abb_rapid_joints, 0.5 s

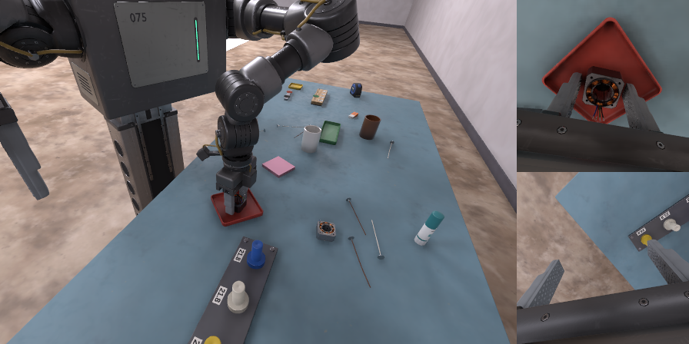R joints -32 140 39 100 -76 39 135, 487 -404 336, 0 0 -100, 0 100 0, 110. L joints 97 -6 -117 109 -62 -2 -140, 385 -7 21, 0 0 -100, -28 96 0, 55. Torso joints 721. Base. Camera 745 -339 496, -53 60 -61, 71 70 7
T_ROB_R: MoveAbsJ [-32.2,140.1,38.6,100.0,-76.0,38.7,135.4], vmax, fine, tool0;
T_ROB_R: g_MoveTo 110.0;
T_ROB_L: MoveAbsJ [96.9,-6.4,-116.6,108.8,-62.2,-2.0,-140.4], vmax, fine, tool0;
T_ROB_L: g_MoveTo 54.6;
Set_torso [720.7];
Set_base [0.0,0.0,0.0];

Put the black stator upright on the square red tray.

T_ROB_R: MoveAbsJ [-32.2,140.1,38.7,100.1,-76.0,38.7,135.4], vmax, fine, tool0;
T_ROB_L: MoveAbsJ [98.4,-6.1,-115.5,109.7,-62.7,-0.8,-140.1], vmax, fine, tool0;
T_ROB_L: g_MoveTo 65.7;
Set_base [0.1,0.0,0.0];
